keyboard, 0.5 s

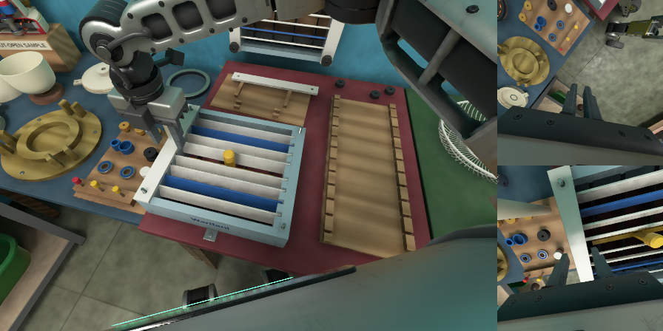R -164 352 288, 1 100 0, 97 -1 -25, 42. L -409 166 143, 0 100 0, 23 0 -97, 13. Base. Head -13 57. Camera 443, 0 84 54, 100 0 0

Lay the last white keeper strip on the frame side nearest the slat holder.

R> d24 r18 w25 k1 q17 l4
